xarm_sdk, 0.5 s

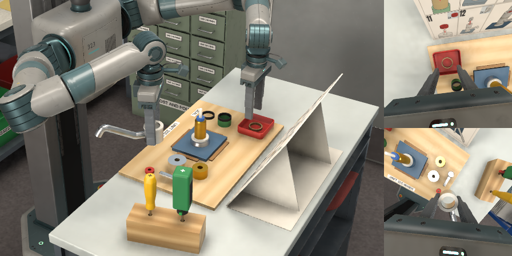R 536 -313 180, 2 1 -100, 39 -92 0, 53. L 650 89 80, 0 0 -100, 1 -100 0, 57. Camera 1344 -1508 1150, -42 72 -55, 86 51 1
right.set_servo_cartesian([536.5, -312.7, 179.6, -180.0, -1.1, 23.2])
right.set_gripper_position(355)
left.set_servo_cartesian([650.3, 89.0, 80.0, -180.0, -0.2, 0.7])
left.set_gripper_position(380)

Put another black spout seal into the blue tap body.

right.set_servo_cartesian([536.3, -312.5, 180.4, -180.2, -0.9, 23.2])
right.set_gripper_position(288)
left.set_servo_cartesian([525.0, 80.2, 91.1, -180.3, 0.1, 0.7])
left.set_gripper_position(419)
